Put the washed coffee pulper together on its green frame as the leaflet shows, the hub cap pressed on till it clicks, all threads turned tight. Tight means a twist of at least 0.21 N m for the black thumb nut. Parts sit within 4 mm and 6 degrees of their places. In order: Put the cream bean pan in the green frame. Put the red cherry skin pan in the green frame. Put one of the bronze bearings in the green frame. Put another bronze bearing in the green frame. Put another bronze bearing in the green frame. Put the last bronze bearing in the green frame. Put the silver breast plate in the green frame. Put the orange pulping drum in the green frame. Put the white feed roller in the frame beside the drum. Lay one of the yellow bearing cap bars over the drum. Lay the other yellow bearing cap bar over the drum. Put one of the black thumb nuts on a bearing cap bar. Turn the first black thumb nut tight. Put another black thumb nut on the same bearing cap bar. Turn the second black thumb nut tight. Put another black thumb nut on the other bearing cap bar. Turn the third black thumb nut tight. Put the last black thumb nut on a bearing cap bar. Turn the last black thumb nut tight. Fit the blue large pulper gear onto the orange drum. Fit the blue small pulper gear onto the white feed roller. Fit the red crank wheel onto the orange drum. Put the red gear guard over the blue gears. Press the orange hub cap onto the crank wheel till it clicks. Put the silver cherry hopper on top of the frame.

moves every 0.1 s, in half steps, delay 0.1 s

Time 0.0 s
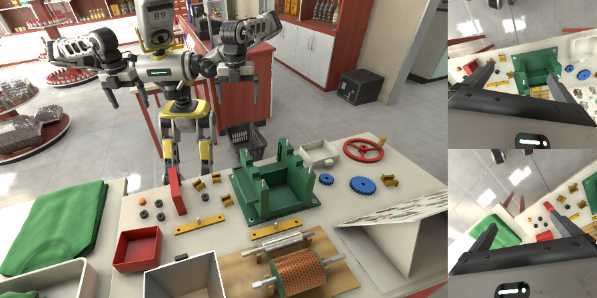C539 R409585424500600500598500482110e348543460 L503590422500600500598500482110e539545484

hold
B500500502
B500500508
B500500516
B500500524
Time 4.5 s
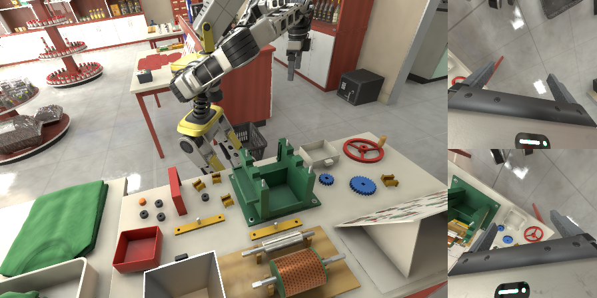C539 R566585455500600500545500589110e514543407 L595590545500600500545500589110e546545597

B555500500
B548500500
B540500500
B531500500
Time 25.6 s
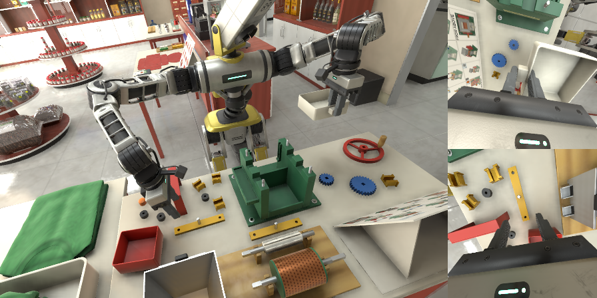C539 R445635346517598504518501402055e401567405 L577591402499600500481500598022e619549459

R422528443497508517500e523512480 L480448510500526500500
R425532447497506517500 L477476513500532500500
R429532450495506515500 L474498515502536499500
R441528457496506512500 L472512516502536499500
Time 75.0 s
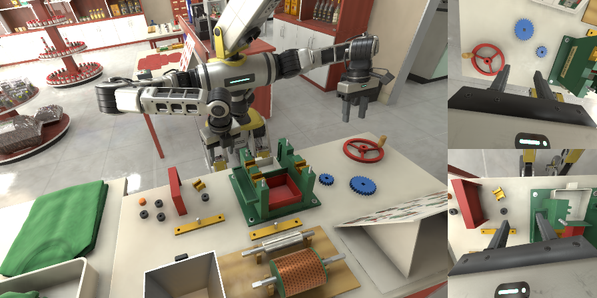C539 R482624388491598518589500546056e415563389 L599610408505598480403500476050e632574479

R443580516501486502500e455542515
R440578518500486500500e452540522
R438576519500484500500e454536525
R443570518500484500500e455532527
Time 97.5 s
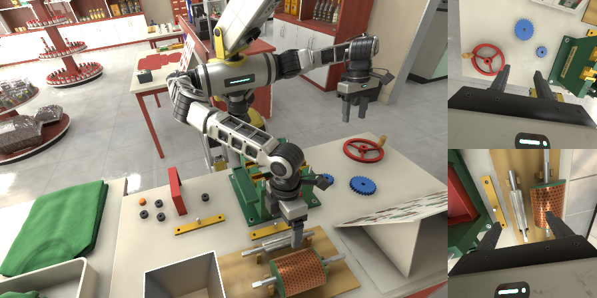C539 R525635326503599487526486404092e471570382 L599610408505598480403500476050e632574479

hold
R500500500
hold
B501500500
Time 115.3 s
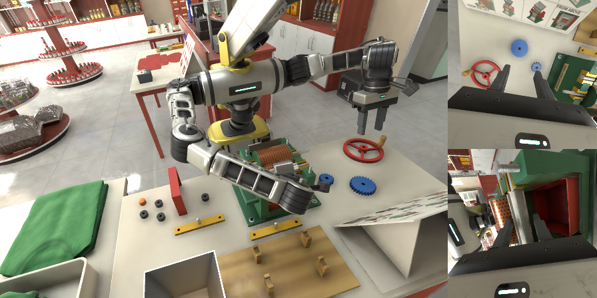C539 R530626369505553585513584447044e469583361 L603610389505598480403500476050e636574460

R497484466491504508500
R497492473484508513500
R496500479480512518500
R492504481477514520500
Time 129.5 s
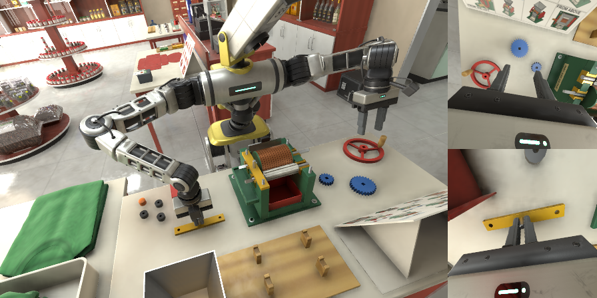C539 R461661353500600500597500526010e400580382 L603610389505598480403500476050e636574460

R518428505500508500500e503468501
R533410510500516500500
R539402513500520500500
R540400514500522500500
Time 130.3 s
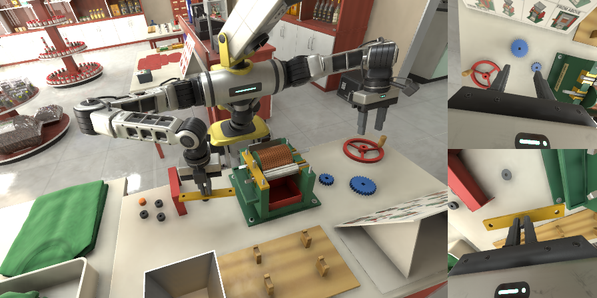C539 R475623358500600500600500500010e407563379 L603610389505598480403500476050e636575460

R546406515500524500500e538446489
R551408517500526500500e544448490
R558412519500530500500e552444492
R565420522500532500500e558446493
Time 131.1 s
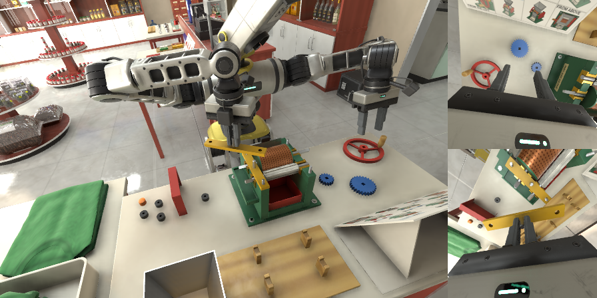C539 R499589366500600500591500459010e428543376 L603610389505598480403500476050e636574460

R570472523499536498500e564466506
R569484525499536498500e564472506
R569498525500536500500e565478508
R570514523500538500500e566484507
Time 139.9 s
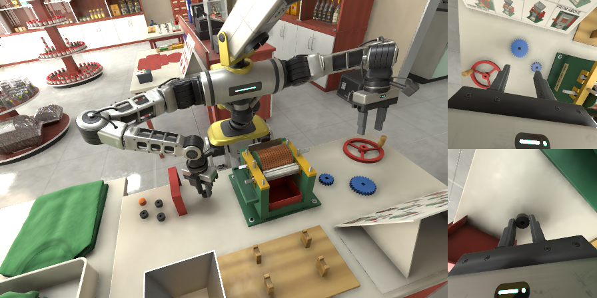C539 R468653379500600500588500453028e400576383 L603610389505598480403500476050e636574460

R553436497501520502500
R555432507500524500500
R557424518500528500500e552448471
R560420526500528500500e559440473
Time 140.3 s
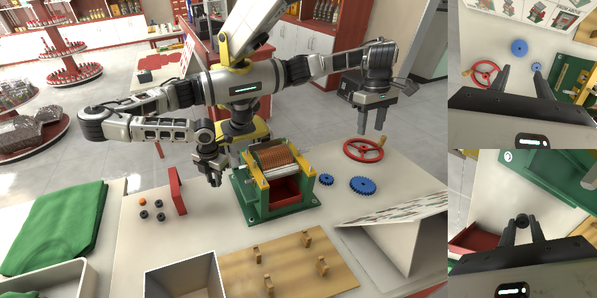C539 R480638379500600500579500438028e411567375 L603610389505598480403500476050e636575460

R559420528500530500500e559440481
R560424530502532499500e562442486
R564430532502534499500
R565448529500534500500
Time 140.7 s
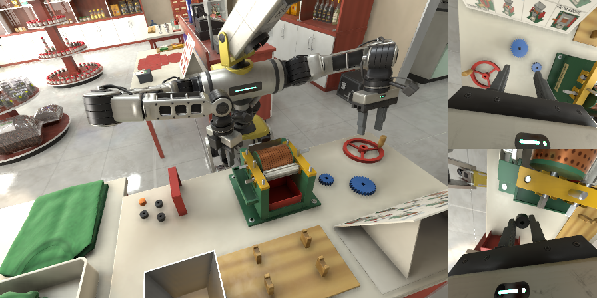C539 R491622385500600500565500424028e421557372 L603610389505598480403500476050e636574460

R562468526500532500500
R550484518500526500500
R535496510499518498500
R518500505501508497500
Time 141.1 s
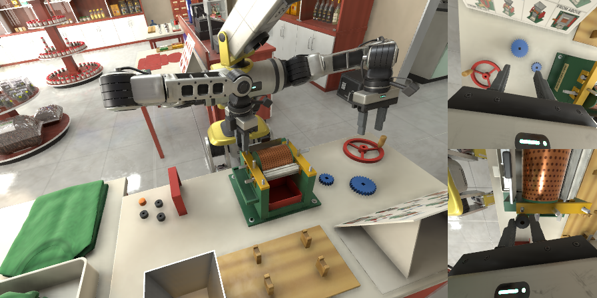C539 R504614390499600500545501411028e436548370 L603610389505598480403500476050e636574460

R506500501
R500500500500500500500
hold
R500502500
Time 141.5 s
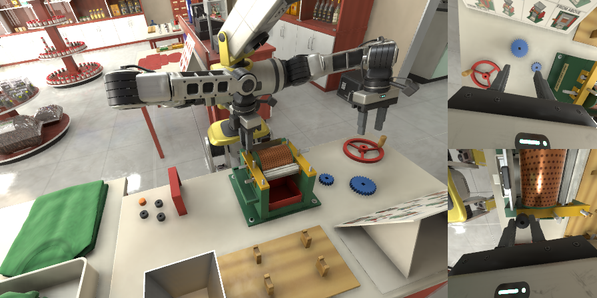C539 R507614391500600500541500409028e439547370 L603610389505598480403500476050e636574460

R499506498
R500510500
R500510500
R500510500
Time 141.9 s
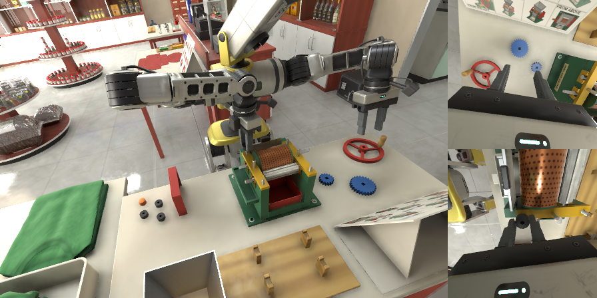C539 R507615391500600500541500409028e439548369 L603610389505598480403500476050e636574460

R500512500
R500512500
R500512500500502500500
R500510500500510500500e502494503
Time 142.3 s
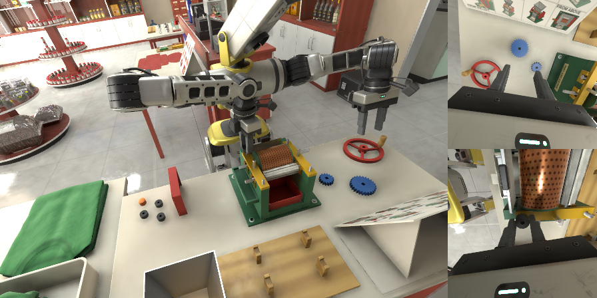C539 R507618391500600500541500409028e440549369 L603610389505598480403500476050e636574460

R500506500500544500500
R500504500500580500500
R500504500500594500500
R500504500500588500500
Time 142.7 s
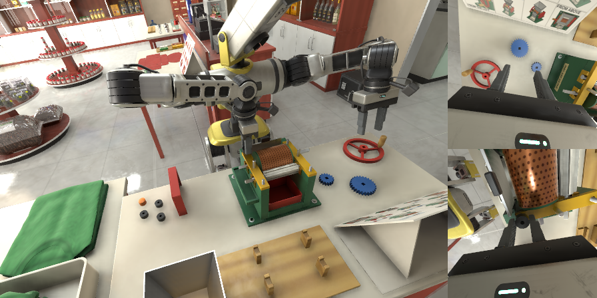C539 R507618391500600500502500400028e440545371 L603610389505598480403500476050e636575460

R500504500500554500500e504482509
hold
hold
R498504501500500500510
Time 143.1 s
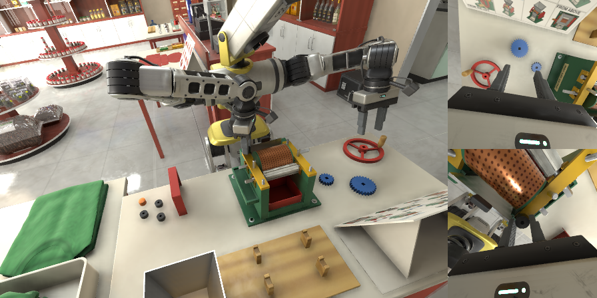C539 R507618391500600500470500405028e440543372 L603610389505598480403500476050e636574460

R486502507
R474500512
R479498504
R495498492
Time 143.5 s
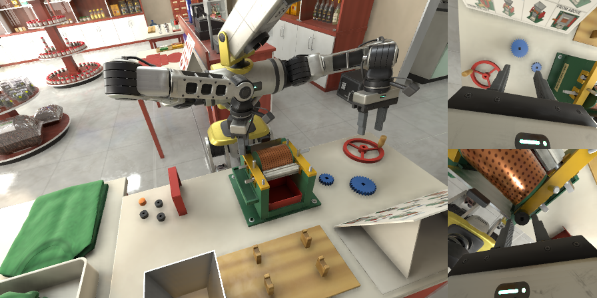C539 R504619392500600500470500405038e438543373 L603610389505598480403500476050e636574460

R517500482500500500491
R537500480
R542500484
R537500490
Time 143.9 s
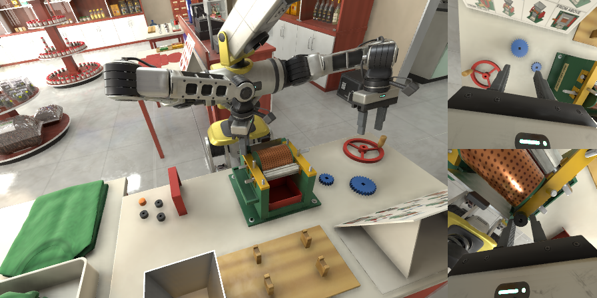C539 R508618391500600501470501405031e442544371 L603610390505598480403500476050e636574460

R510500505
R483500518
R463500517
R454500518
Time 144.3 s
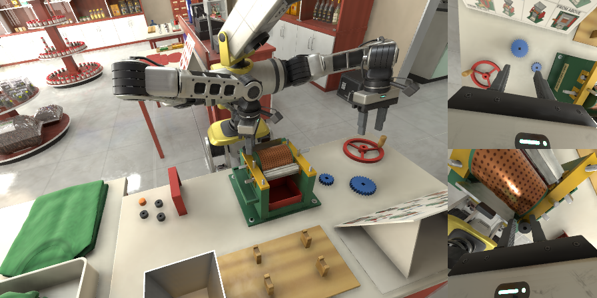C539 R508619391500600499470499405031e441543372 L603610389505598480403500476050e636574460

R465500509
R487500494
R517500482e513496498
R537500480
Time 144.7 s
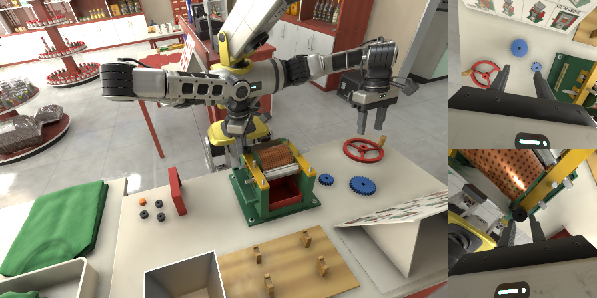C539 R503619392500600500470500405029e436544373 L603610389505598480403500476050e636574460

R544500483
R537500490
R511498502
R487498516
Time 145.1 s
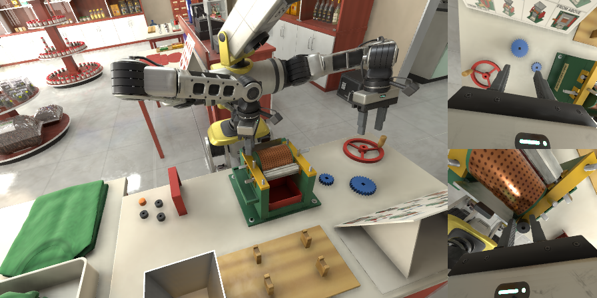C539 R511619390500600500470500405029e444543371 L603610389505598480403500476050e636574460

R464500519
R454500518
R467500507
R487500494
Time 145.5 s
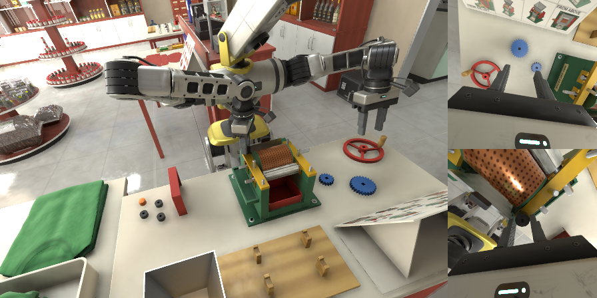C539 R504618392500600499470499405031e438543373 L603610389505598480403500476050e636574460

R515500483
R537500480
R547500481
R538500489
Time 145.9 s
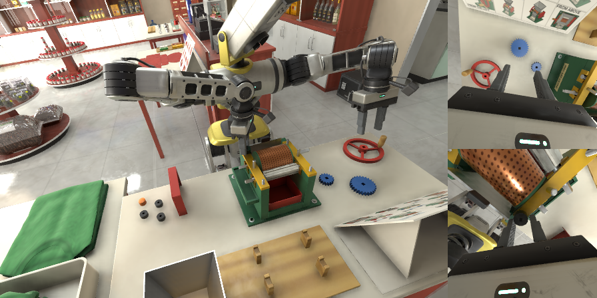C539 R506618391500600501470501405031e440544372 L603610390505598480403500476050e636574460

R510500505
R483500518
R463500517
R455500515e458494513
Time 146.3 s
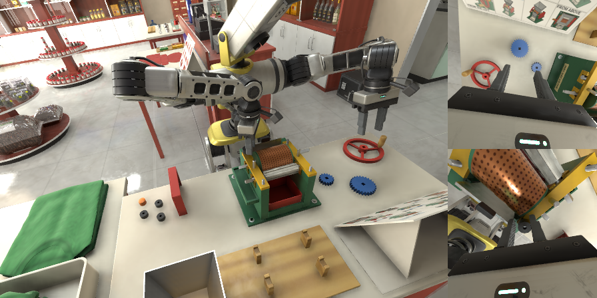C539 R509619391500600500470500405031e443543371 L603610389505598480403500476050e636574460

R467500507
R488500493
R517500482
R537500480
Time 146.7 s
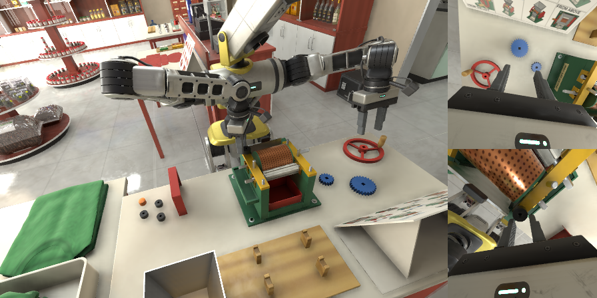C539 R503619392500600500470500405030e436543373 L603610389505598480403500476050e636574460

R544500483
R537500490
R511498502
R485500517
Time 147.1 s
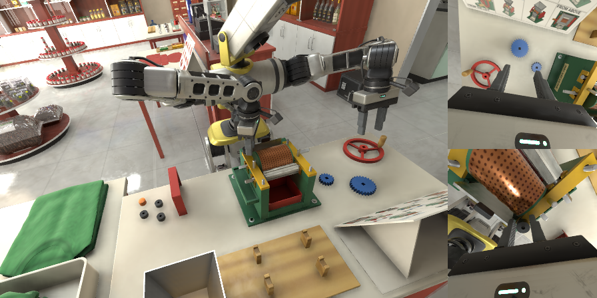C539 R510619390500600500470500405029e444543371 L603610389505598480403500476050e636574460

R464500519
R455500515
R467500507
R488500493
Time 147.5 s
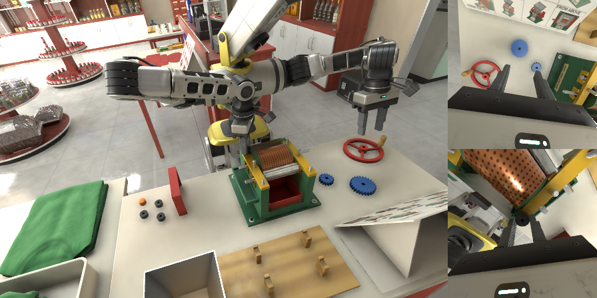C539 R503619392500600500470500405029e437543373 L603610389505598480403500476050e636574460

R515500483
R537500480
R546500482
R538500489
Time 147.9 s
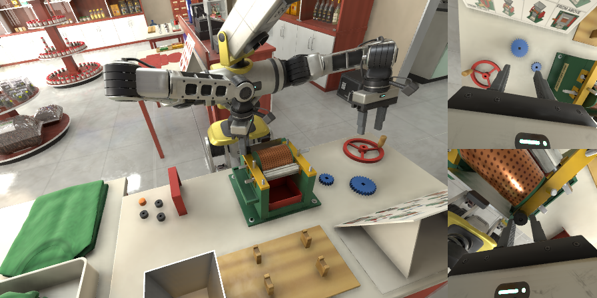C539 R508619390500600501470501405031e442544371 L603610390505598480403500476050e636574460

R511500502
R485500517
R464498519e468490514
R455500515
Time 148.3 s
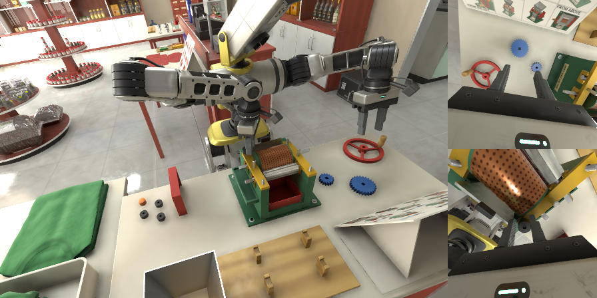C539 R508619391500600499470500405031e441543372 L603610389505598480403500476050e636575460

R467500507
R488498493
R517500482
R537500480
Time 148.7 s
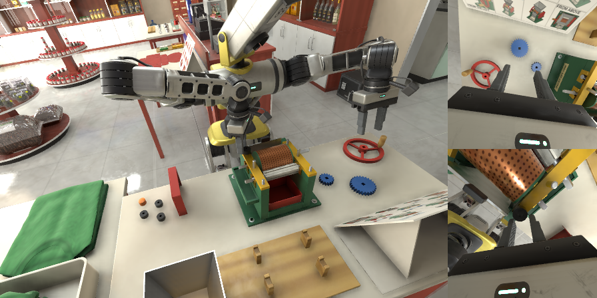C539 R503618392500600500470500405031e437543373 L603610389505598480403500476050e636575460

R544500483
R536500489
R511500502
R485500517
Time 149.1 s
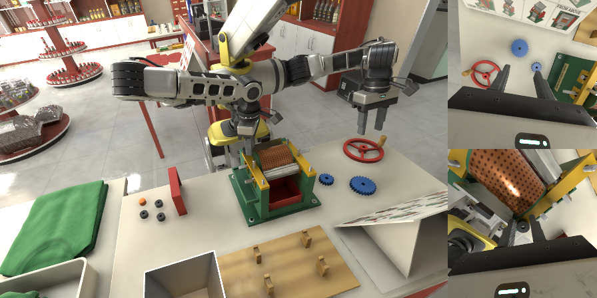C539 R511619389500600500470500405029e444543371 L603610389505598480403500476050e636575460

R464500519
R455500515
R467500507
R488500493
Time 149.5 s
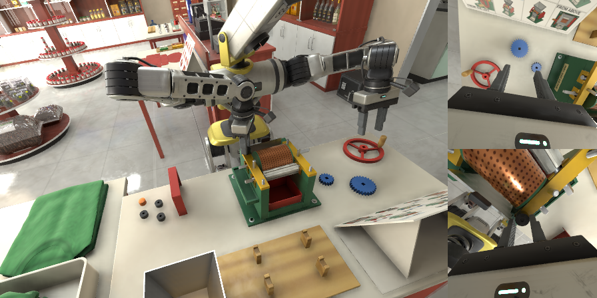C539 R504619392500600500470500405029e438543372 L603610389505598480403500476050e636575460

R517500482
R537500480
R546500482
R537500488
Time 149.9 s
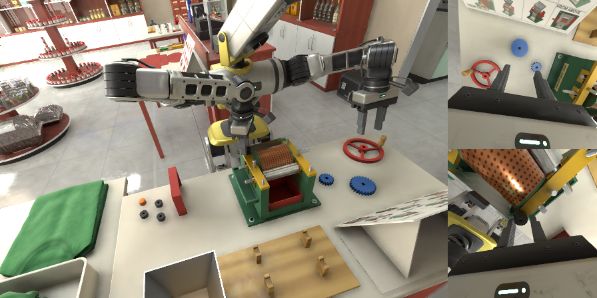C539 R506619391499600501470501405032e440544372 L603610390505598480403500476050e636575460

R511498502e515488505
R488500518
R485500514
hold
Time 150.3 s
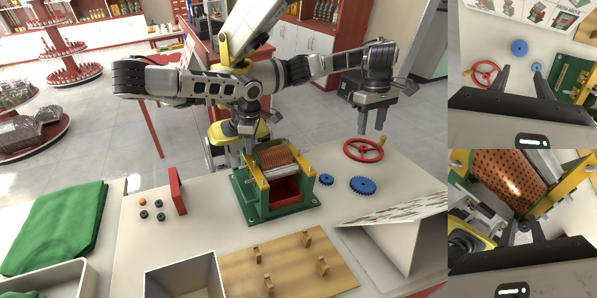C539 R509618391500600499470500405031e443542372 L603610389505598480403500476050e636574460

hold
hold
R478500510
R459500515
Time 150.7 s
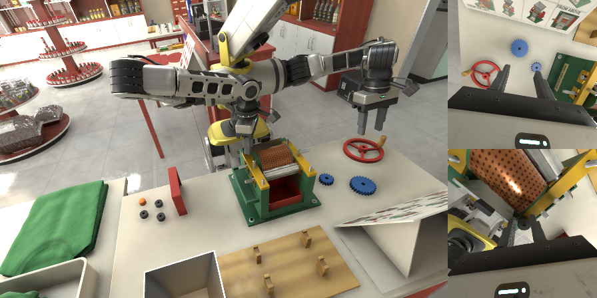C539 R509618391500600499470499405031e442542372 L603610389505598480403500476050e636574460

R465500509
R488500493
R517500482
R537500480
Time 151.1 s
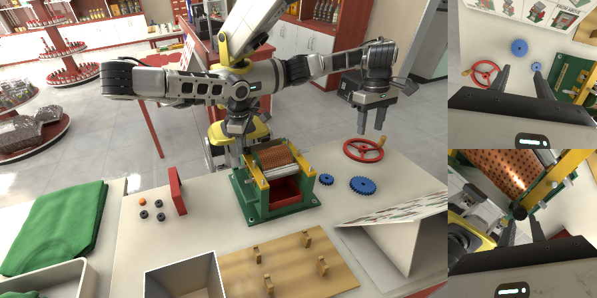C539 R503618392500600500470500405031e437543372 L603610389505598480403500476050e636574460

R546500482
R537500488
R511500502
R485500517
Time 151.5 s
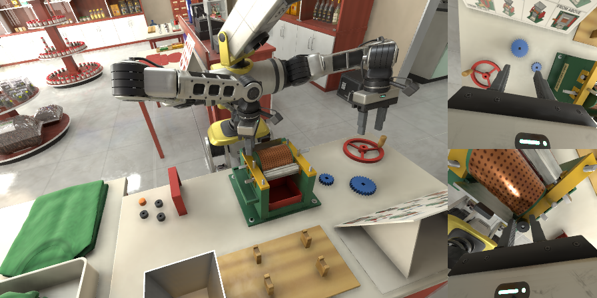C539 R511619389500600500470500405029e444543371 L603610389505598480403500476050e636574460

R464498519
R453500516
R464500507
R486500493
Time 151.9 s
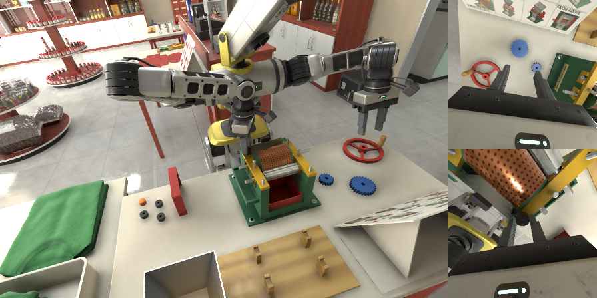C539 R504618392500600500470500405029e436544372 L603610389505598480403500476050e636574460

R515500483
R537502480e537496495
R547500481
R540500488
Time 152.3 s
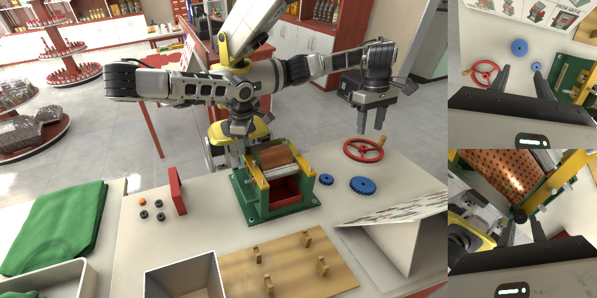C539 R507619391499600501470500405031e442543372 L602610390505598480403500476050e636575460

R516500502
R488500515
R464498519
R453500516
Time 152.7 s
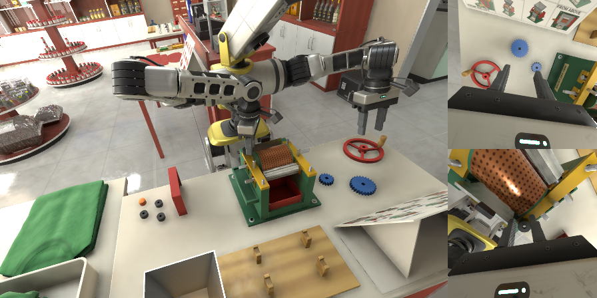C539 R508619391500600499470499405030e441543372 L603610389505598480403500476050e636575460

R466500506
R487500492
R517500482
R539500479
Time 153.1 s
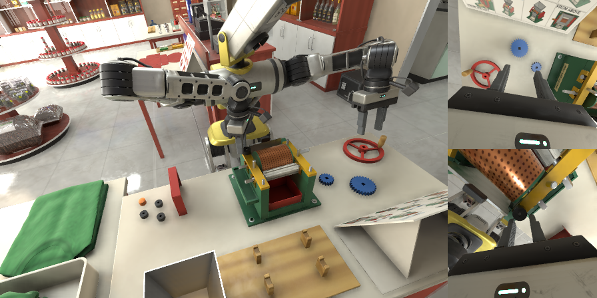C539 R503618392499600500470500405031e437544372 L603610389505598480403500476050e636574460

R553500479
R548502486
R517500501
R484500515
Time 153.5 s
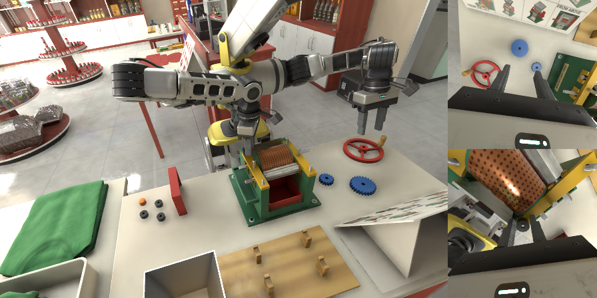C539 R511619390499600500470500405029e444544371 L603610389505598480403500476050e636575460

R464500519
R453500516e458494513
R466500506
R486500493
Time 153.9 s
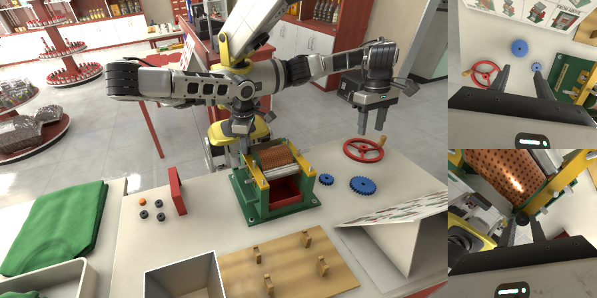C539 R503619392500600500470500405029e436543373 L603610389505598480403500476050e636574460

R517500482
R539500479
R553500479
R548502486
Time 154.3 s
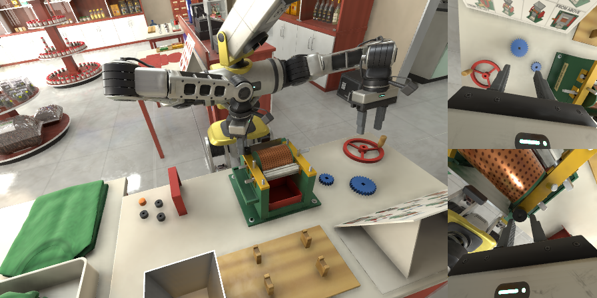C539 R505618391499600501470501404032e439544372 L602609390505598480403500476050e636574460

R516500502
R485500514
R478500510
R479500501
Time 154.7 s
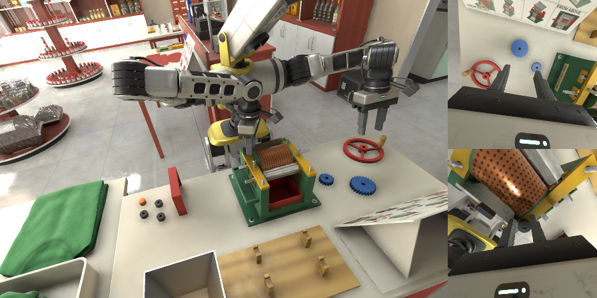C539 R509619391500600500470500405030e442543372 L603610389505598480403500476050e636574460

R487500499
hold
hold
hold
R500500500500500500471
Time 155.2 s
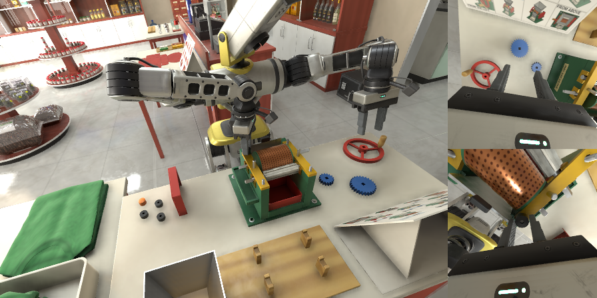C539 R507618391500600500470500405030e440543372 L603610389505598480403500476050e636574460

hold
hold
hold
R499500498498518501500
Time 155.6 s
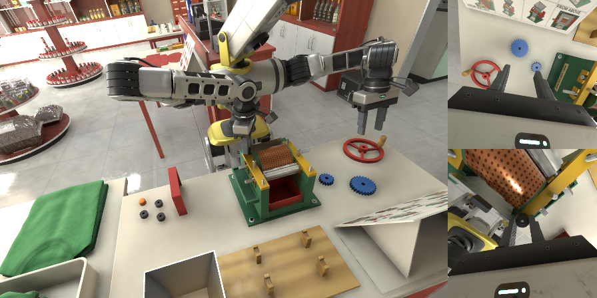C539 R507618391500600500469500405027e440543372 L603610389505598480403500476050e636574460

R499500498498550501500
R501500497500570500500e505476516
R500500500500492500500
hold
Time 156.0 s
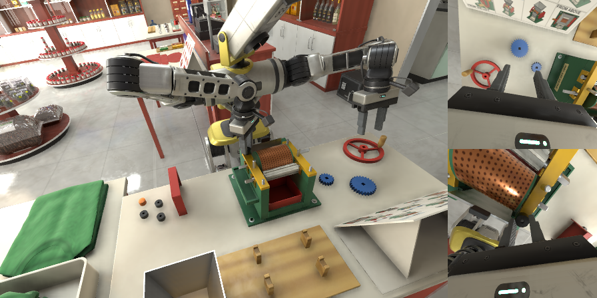C539 R507618391500600500443500418028e440542373 L603610389505598480403500476050e636574460

R500500500500484500500
hold
hold
R500500500500528500500
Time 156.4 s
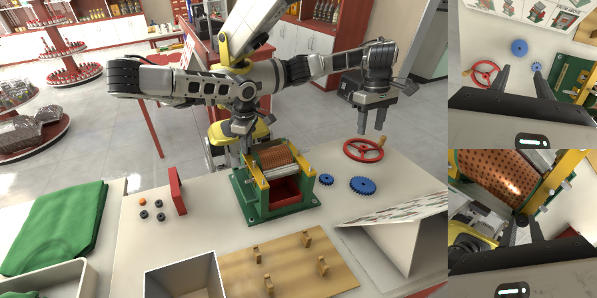C539 R507618391500600500458500409026e440542372 L603610389505598480403500476050e636574460

R500500500500554500500
R500500500500542500500
hold
hold
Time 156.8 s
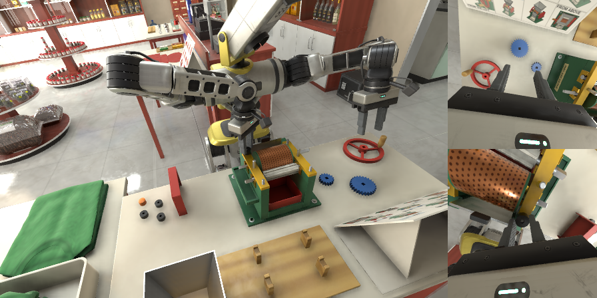C539 R507618391500600500437500423028e441540374 L603610389505598480403500476050e636574460

R500500500500502500511
hold
hold
hold
